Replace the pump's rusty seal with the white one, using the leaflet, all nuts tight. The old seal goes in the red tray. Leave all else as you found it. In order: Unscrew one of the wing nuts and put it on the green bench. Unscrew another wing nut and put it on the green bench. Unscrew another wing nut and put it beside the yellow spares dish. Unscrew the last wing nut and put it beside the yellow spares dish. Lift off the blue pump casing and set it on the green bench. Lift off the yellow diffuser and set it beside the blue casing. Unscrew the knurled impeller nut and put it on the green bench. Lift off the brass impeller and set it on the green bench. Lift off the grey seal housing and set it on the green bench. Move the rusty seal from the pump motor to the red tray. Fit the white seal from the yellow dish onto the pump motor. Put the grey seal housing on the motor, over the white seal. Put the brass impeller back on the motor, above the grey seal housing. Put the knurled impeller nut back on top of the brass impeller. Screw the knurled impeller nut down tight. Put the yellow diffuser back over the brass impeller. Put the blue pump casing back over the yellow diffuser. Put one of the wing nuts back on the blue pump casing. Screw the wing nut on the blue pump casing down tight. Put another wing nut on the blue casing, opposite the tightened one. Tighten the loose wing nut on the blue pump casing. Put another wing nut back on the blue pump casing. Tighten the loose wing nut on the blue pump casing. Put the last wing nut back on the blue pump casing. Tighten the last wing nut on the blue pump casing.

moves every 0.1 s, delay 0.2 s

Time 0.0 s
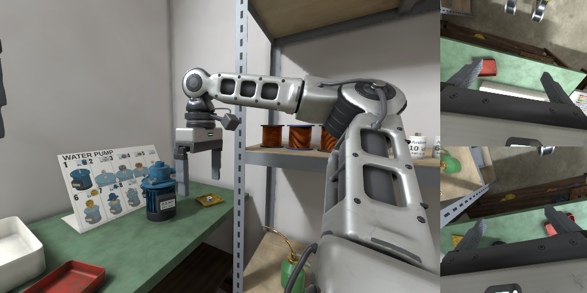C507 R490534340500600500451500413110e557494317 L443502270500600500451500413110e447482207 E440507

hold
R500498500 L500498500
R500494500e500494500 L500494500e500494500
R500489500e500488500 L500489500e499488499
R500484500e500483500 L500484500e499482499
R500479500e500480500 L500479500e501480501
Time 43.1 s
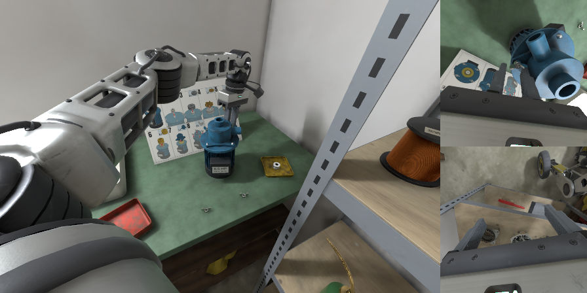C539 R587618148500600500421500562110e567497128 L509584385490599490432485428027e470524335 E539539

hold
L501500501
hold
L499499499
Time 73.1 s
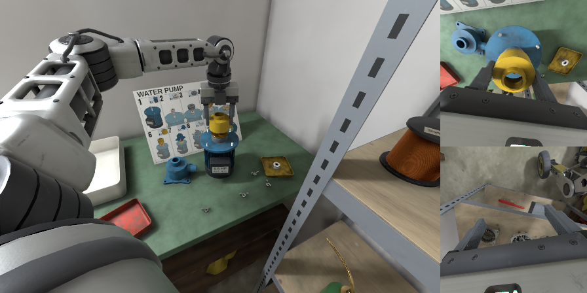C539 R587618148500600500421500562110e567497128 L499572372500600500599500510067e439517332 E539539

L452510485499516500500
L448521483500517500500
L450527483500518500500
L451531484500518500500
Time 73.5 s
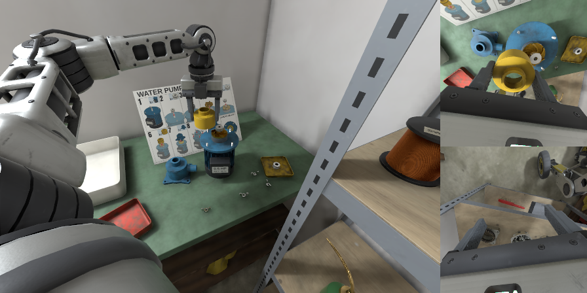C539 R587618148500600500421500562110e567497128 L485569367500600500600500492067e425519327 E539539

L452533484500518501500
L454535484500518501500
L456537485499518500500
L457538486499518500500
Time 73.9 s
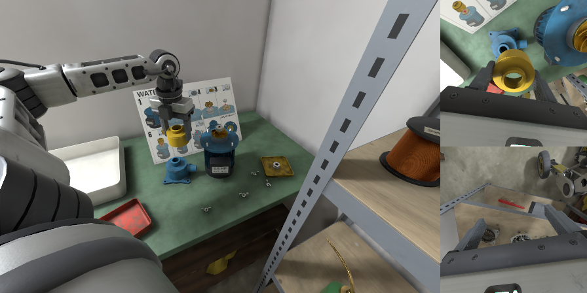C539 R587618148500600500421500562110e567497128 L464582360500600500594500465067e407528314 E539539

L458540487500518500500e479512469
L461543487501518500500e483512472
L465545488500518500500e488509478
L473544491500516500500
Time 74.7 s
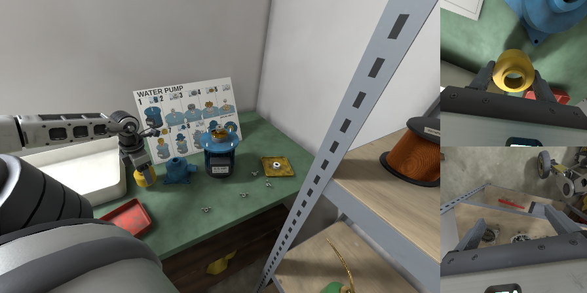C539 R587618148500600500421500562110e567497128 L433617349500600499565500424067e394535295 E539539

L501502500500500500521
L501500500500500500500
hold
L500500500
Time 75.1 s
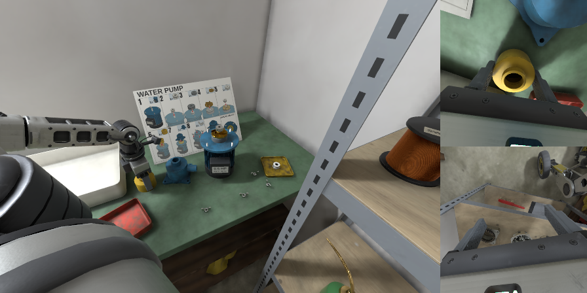C539 R587618148500600500421500562110e567497128 L432623349500600500562500422082e395534298 E539539

hold
hold
L500491500
L500482500
L500476500
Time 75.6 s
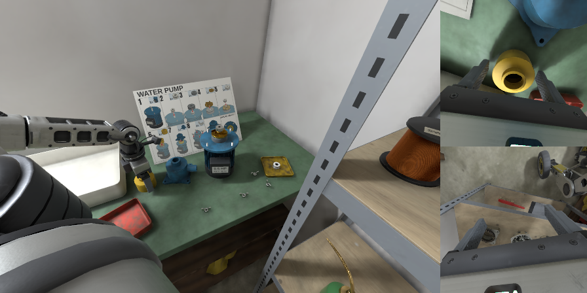C539 R587618148500600500421500562110e567497128 L432623349500600500563500422088e395534298 E539539

L502473500500501500500
L512468504500509500500
L524464508500519500500
L537463512500525500500
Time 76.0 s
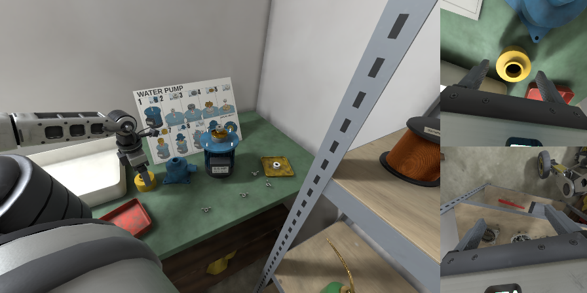C539 R587618148500600500421500562110e567497128 L433613349500600500562500422088e393534294 E539539

L544465515500526501460
L549467516499527501460
L550468517499527500474
L551469517500527499500
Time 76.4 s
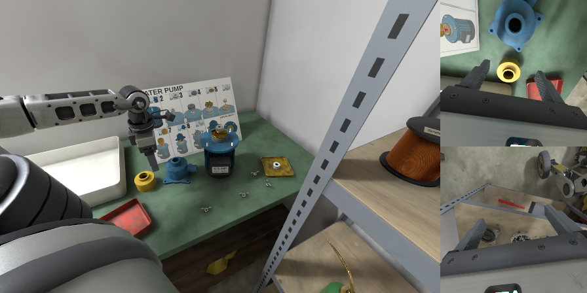C539 R587618148500600500421500562110e567497128 L447597354500600500533500406070e398532302 E539539

L551471516500527500500
L551472516500527500500e540484531
L552473517500527500500e544481529
L552474518501527500500e546482525
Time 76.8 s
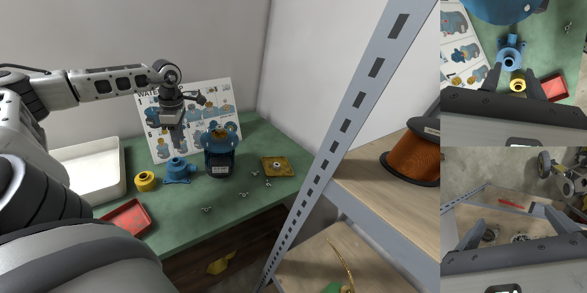C539 R587618148500600500421500562110e567497128 L469584362500600500492500400044e412528318 E539539

L551478517500526499500e547485521
L542485514500521499500
L530494510500515500500
L515502505501508500500
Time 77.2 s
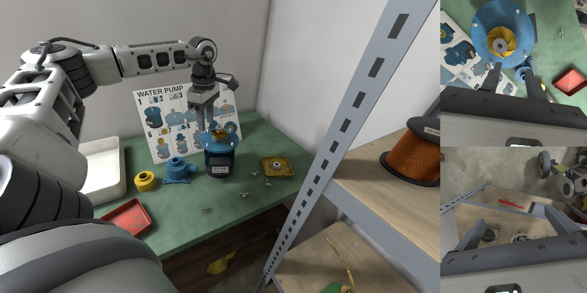C539 R587618148500600500421500562110e567497128 L491573369500600499454499411044e431520329 E539539

L504506502
L499505500
hold
L500501500
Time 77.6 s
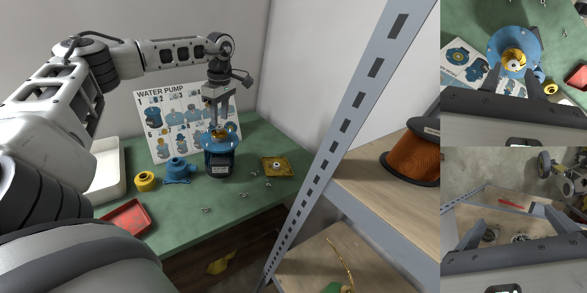C539 R587618148500600500421500562110e567497128 L499572372500600500441500419044e439519332 E539539

hold
hold
hold
L500509500
L500517500
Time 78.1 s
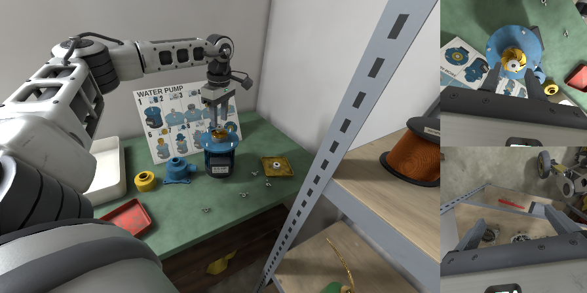C539 R587618148500600500421500562110e567497128 L499573372500600500442500419044e439519332 E539539

L500518500
L500513500
L500506500
hold
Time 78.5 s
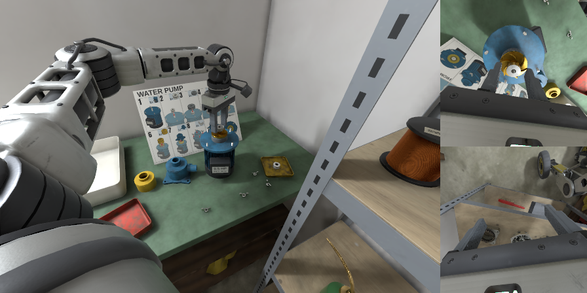C539 R587618148500600500421500562110e567497128 L499579372500600500442500419044e439521332 E539539

hold
L500500500500500500460
L500500500500500500460
L500500500500500500471
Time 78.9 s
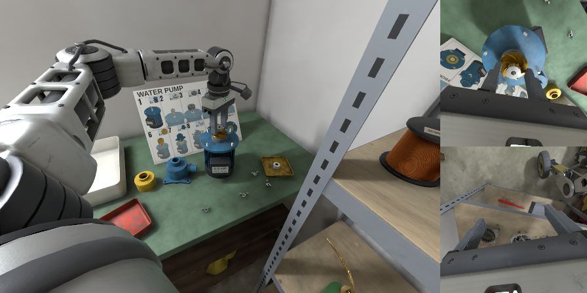C539 R587618148500600500421500562110e567497128 L499580372500600500442500419043e439522332 E539539

hold
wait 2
L500500500500478500500
L500500500500455500500
L500500500500446500500
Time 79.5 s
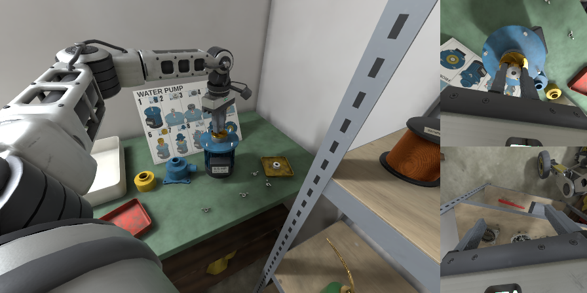C539 R587618148500600500421500562110e567497128 L499580372500600500445500417024e439522332 E539539

L500500500500446500500e501497500
L500500500500446500500
L500500500500446500500
L500500500500446500500
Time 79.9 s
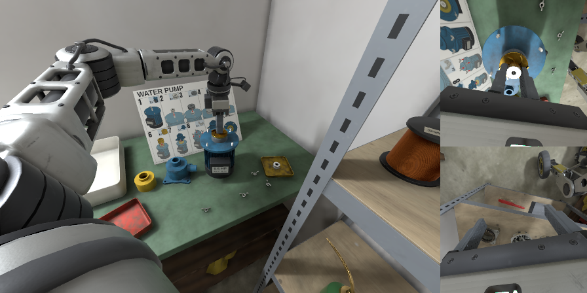C539 R587618148500600500421500562110e567497128 L499580372500600500520500402024e439521332 E539539

L500500500500446500500
L500500501500446500500e500495499
L500500501500445500500
L500500501500445500500
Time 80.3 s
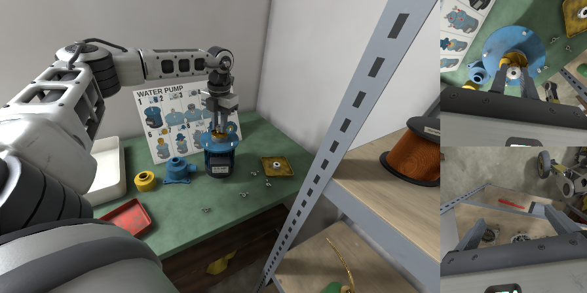C539 R587618148500600500421500562110e567497128 L499580372500600500585500447024e439521332 E539539

L500500501500446500500
L500500501500446500500
L499500501500446500500
L499500501500446500500e499496499
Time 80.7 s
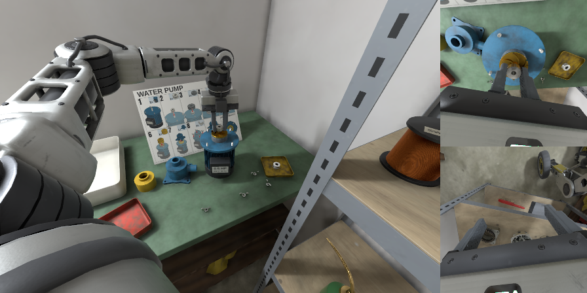C539 R587618148500600500421500562110e567497128 L500580372500600500597500525024e440520332 E539539

L499500501500445500500
L499500501500445500500
L499500501500446500500
L499500500500446500500
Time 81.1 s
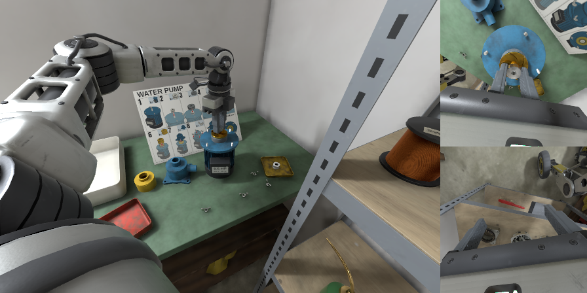C539 R587618148500600500421500562110e567497128 L500580372500600500548500588024e440519332 E539539

L499500500500449500500
L499500500500468500500
L499500500500488500500
hold
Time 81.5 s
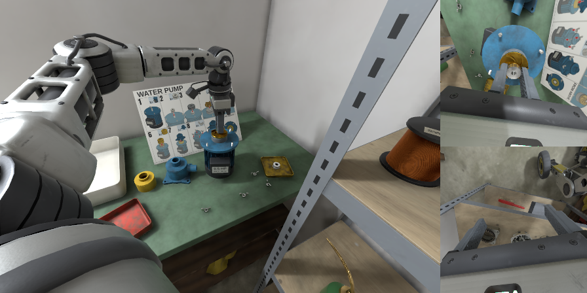C539 R587618148500600500421500562110e567497128 L500580372500600500476500597024e439519332 E539539

hold
L499500500500500500512
hold
hold
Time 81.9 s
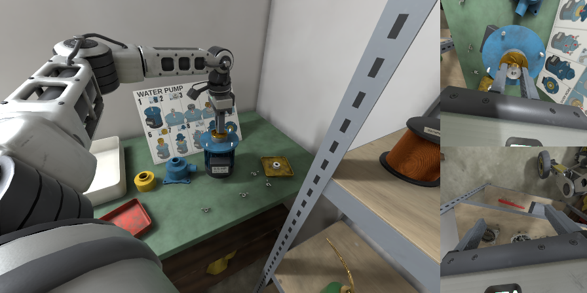C539 R587618148500600500421500562110e567497128 L500580372500600500471500596024e439519332 E539539

hold
L500500500500505500500
L500500500500525500500e501497500
L500500500500547500500
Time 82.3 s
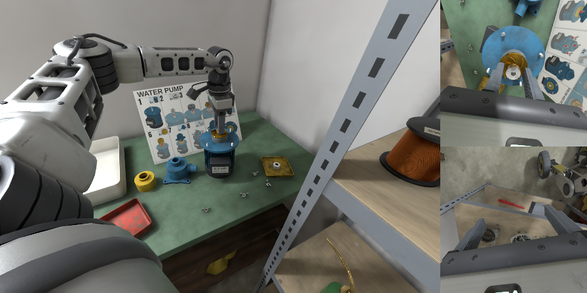C539 R587618148500600500421500562110e567497128 L499580372500600500472500596036e439519332 E539539

L500499500500558500500
L500500500500560500500
L500500500500560500500
L500500500500560500500
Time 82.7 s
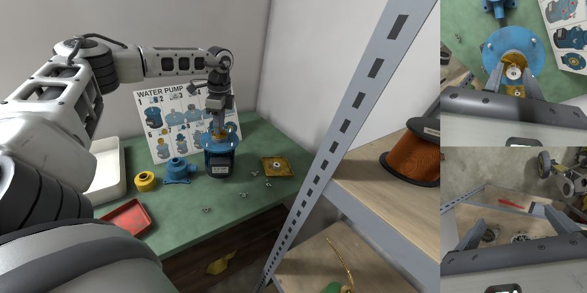C539 R587618148500600500421500562110e567497128 L499580372500600500540500592036e439519332 E539539

L500500500500560500500e499499499
L500500500500560499500
L501500500500560499500
L500501500501560500500
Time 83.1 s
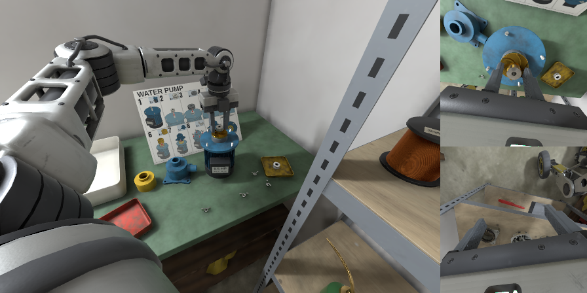C539 R587618148500600500421500562110e567497128 L499580372500600500596500526036e440520332 E539539

L500500500501560500500
L499500500500560500500e500499500
L500500500500560500500
L501500500500560500500
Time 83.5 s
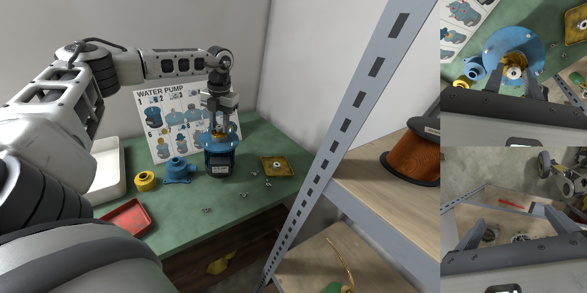C539 R587618148500600500421500562110e567497128 L499580372500600500581500441036e439521332 E539539

L500500500500560500500
L500500500500560500500
L500500500500560500500
L500500500500560500500e500500500
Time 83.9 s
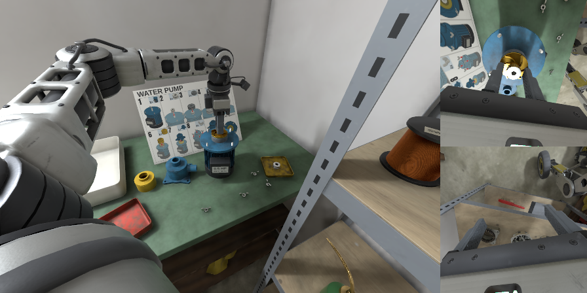C539 R587618148500600500421500562110e567497128 L499580372500600500504500400036e439521332 E539539

L500500500500560500500
L500500500500560500500
L500501500500560500500
L500500500500560500500e500500500
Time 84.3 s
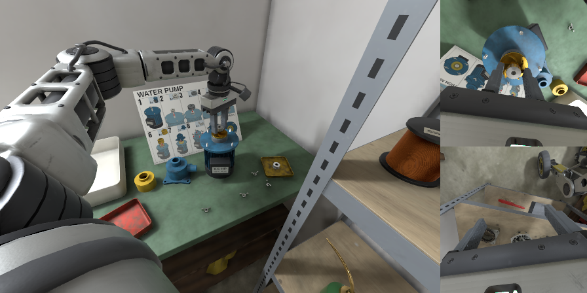C539 R587618148500600500421500562110e567497128 L500580372500600500425500434036e439522332 E539539

L500500500500560500500
L500499500500560500500
L500500500500560500500
L500500500500556500464e501497500
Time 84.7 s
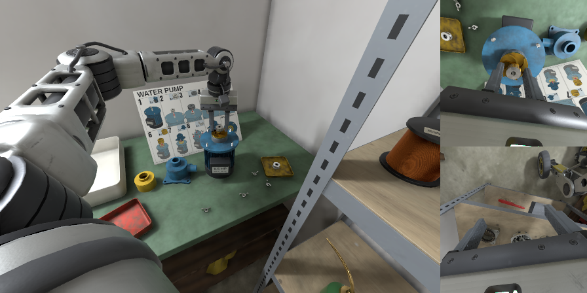C539 R587618148500600500421500562110e567497128 L500580372500600500402500518036e439523332 E539539

L500500500500535500500
L500499500500513500500
hold
L500499500500496500500
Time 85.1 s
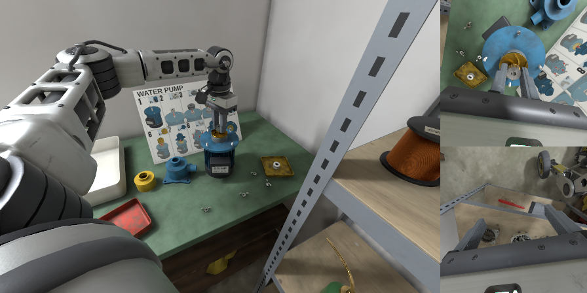C539 R587618148500600500421500562110e567496128 L499580372500600500432500574025e439522332 E539539

L500499500500475500500
L500499500500452500500
L500499500500442500500
L500499500500440500500
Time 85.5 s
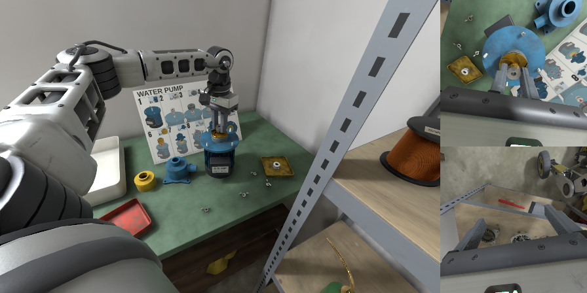C539 R587618148500600500421500562110e567496128 L499580372500600500416500555025e439522332 E539539

L500499500500440500500
L499499500500440500500e500497500
L499499500500440500500
L499499500500440500500
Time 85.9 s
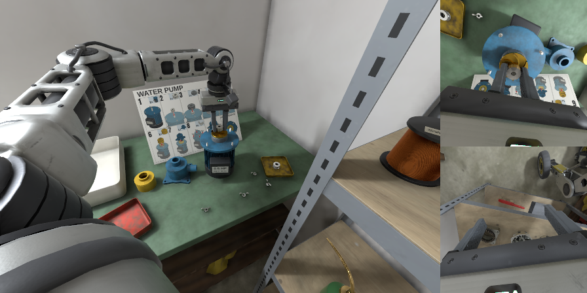C539 R587618148500600500421500562110e567496128 L500580372500600500405500470025e439523332 E539539

L499499500499440500500
L499499500499440500500e501497500
L499499500500440500500
L499499500500440500500
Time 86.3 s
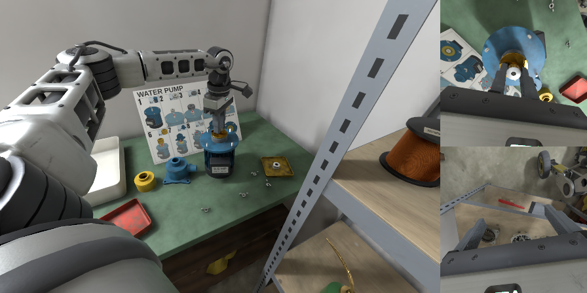C539 R587618148500600500421500562110e567497128 L499580372500600500464500407025e439522332 E539539

L499499500500439500500
L499499500499439500500e501496500
L499499500499440500500
L499499500500440500500
